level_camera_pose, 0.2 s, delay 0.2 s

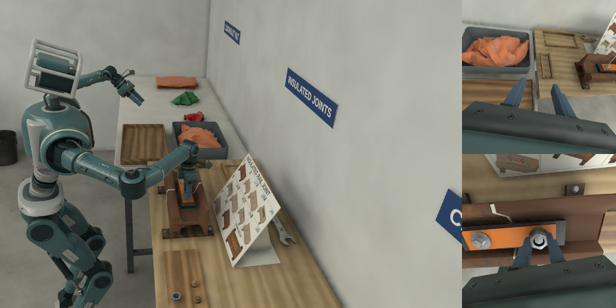R -105 882 1371, 0 100 0, 37 0 -93, 29. L -414 698 1921, 75 67 -1, -1 -1 -100, 50. Base. Camera 1018, 4 45 89, 100 -9 0
R474721593500600500537500407029 L396674730575567499499499400050 B500500500

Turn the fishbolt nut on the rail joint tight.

R474721593500600500450500413017
